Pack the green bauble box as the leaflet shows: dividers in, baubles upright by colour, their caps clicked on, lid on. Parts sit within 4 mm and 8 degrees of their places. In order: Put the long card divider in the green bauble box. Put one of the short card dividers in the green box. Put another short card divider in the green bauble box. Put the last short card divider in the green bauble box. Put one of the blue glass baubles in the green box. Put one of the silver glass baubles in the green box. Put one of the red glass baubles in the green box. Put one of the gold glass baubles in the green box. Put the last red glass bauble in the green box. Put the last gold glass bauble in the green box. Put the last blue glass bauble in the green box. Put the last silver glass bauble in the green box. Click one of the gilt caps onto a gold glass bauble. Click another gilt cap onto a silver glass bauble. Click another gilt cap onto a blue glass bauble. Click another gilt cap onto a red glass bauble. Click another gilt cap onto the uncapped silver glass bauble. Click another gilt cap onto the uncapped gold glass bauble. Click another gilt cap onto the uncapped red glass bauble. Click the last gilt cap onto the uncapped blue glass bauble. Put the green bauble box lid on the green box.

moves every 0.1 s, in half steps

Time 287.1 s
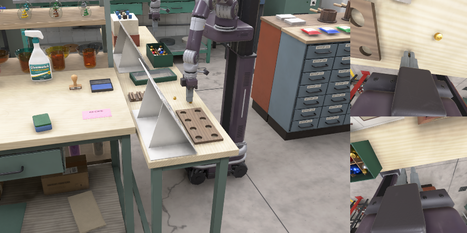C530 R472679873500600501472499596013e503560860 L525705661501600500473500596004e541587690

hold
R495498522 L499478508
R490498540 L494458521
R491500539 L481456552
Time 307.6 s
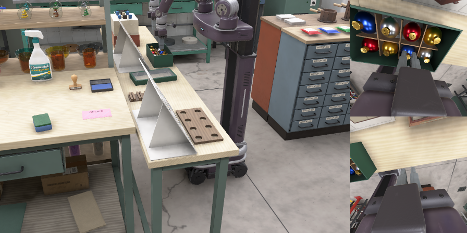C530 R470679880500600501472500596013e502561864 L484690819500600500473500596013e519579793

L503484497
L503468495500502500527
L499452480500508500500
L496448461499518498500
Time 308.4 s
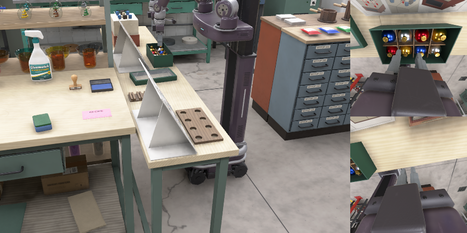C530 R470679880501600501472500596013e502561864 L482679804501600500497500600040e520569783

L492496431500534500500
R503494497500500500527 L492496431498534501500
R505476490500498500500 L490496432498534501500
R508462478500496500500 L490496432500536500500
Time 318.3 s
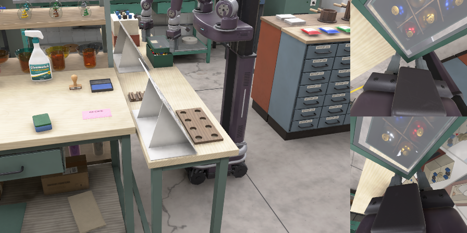C530 R459684834500600501455501411041e494566837 L505683787502600499546500589042e527562776

R510516494499506498500 L485502507503506503500
R510516494 L484506506
R510514494499506498500 L485508507501506504500
R510516494 L488510508
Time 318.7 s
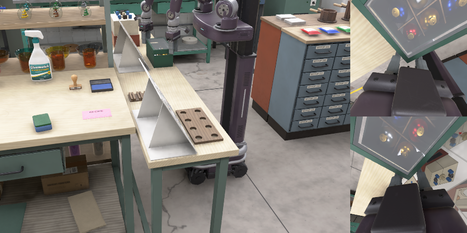C530 R459688834500600501453500412041e493568837 L504686786502600498548500588042e525563776

R513516494 L491512508
R512514492 L491510508
R512512492 L491506508
hold
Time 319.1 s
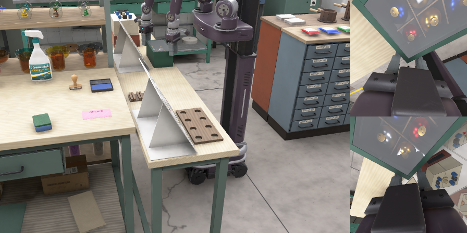C530 R459690834500600501453501412042e491570837 L504688786502600498548501588042e524566777

hold
R512500492
L489494512
R512502492 L489498512
R512514492 L489510512
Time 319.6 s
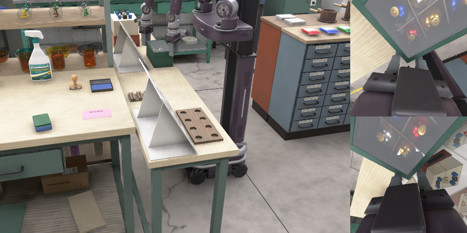C530 R459691834499600501454500411042e491571837 L504689786502600498548501588042e524566777

R513528494 L488522513
R513528494 L488522513
R512520492 L488514513
R514510491 L488504510
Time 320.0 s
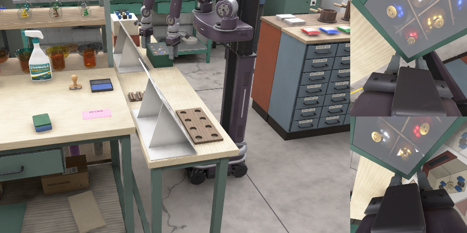C530 R459695834500600501454501411042e489574837 L504694786502600498547501588042e521570778

L488498510504506505500
hold
hold
R510506497 L492496506
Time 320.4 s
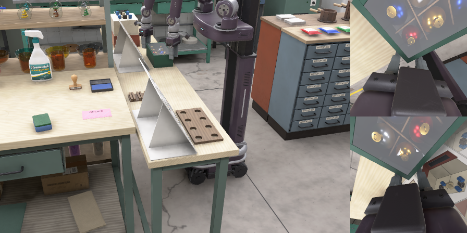C530 R459695834500600501454501411041e489574836 L504694786502600499548500588042e521570778

R506506500 L497496503
R500506506 L503494497
R495504510 L508494494
hold
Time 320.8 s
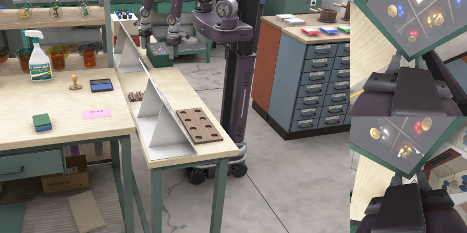C530 R458696836501600500452501412040e488576838 L504693785500600500549500587040e522570777

hold
hold
R502494499 L503496497
R500478500 L503478497
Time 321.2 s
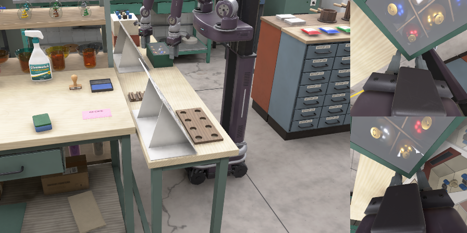C530 R458696836501600500452501412040e488575838 L505692785501600500550500587040e522569777

R500458503500500500510 L505458496500500500510
R497438505 L510440494
R489428509 L515428490
R479426512 L524426485
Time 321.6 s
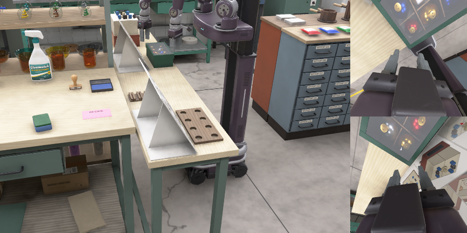C530 R456682838500600500452500412050e492567839 L507679784500600500550500587050e529559773

R470430515 L531430481
R472444513 L530444483
R478458511 L525458486
R485472507 L516472491
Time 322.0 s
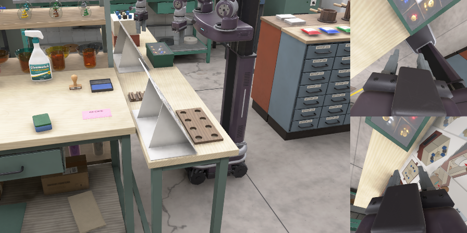C530 R450671841501600500452500412050e495561841 L512668780500600500550500587050e539549768

R493484504 L509484495
R498492501 L506492498
hold
hold
hold
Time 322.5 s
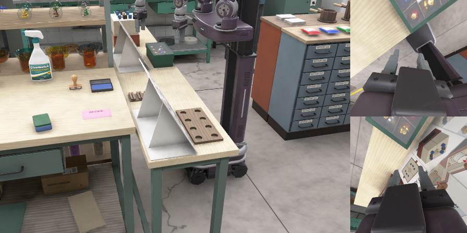C530 R449670841501600500452501412050e495560842 L513666780500600500550500587050e541547768

hold
hold
R503498497 L503500495
R505498496
hold
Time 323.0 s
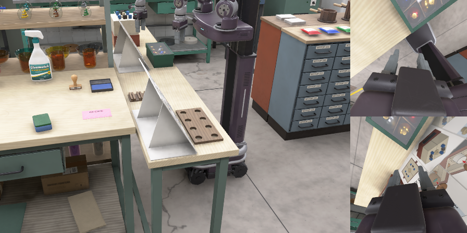C530 R450670841501600500452501412050e495560841 L513667779501600500550500587050e541547767

hold
hold
hold
hold
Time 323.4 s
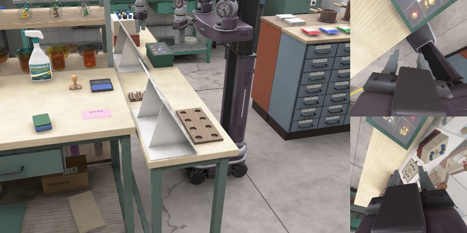C530 R450670841501600500452501412050e495560841 L513667779501600500550500587050e541547767

hold
hold
hold
hold
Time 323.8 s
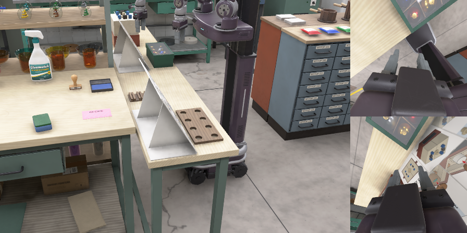C530 R450670841501600500452501412050e495560841 L513667779501600500550500587050e541547767

done
